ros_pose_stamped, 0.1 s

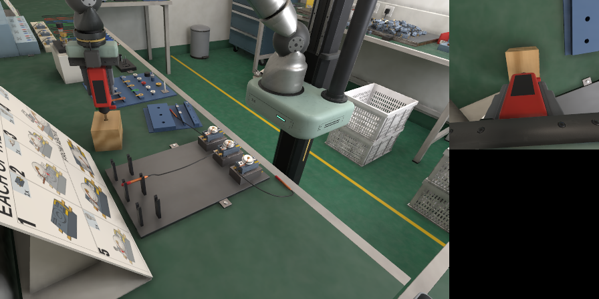R 621 -107 160, 0 0 -100, -94 34 0, 42. Base. Camera 772 632 503, -50 -63 -60, -82 57 8
pose: {position: {x: 0.6213, y: -0.1070, z: 0.1599}, orientation: {x: -0.573, y: 0.819, z: -0.001, w: 0.002}}
gripper: {position: 0.0420}
base: {forward: 0.0000, left: 0.0000, turn_left: 0.000}

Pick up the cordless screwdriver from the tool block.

pose: {position: {x: 0.6200, y: -0.1067, z: 0.1601}, orientation: {x: -0.573, y: 0.819, z: 0.001, w: 0.000}}
gripper: {position: 0.0203}
